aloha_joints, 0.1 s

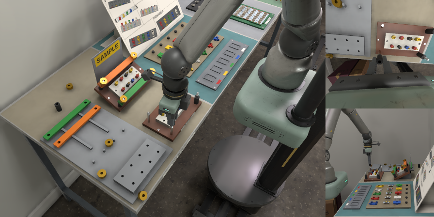R joints -60 25 1 116 -1 39 52, 262 393 99, 0 0 -100, 16 -99 0, 17. Torso joints 498. Base. Camera 18 841 755, 34 -54 -77, -84 -55 2
[-1.048, 0.437, 0.014, 2.020, -0.014, 0.687, 0.907, 0.15, 0.498, 0.000, 0.000, 0.000]

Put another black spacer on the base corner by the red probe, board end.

[-1.048, 0.443, 0.014, 2.021, -0.015, 0.680, 0.907, 0.12, 0.498, 0.000, 0.000, 0.000]
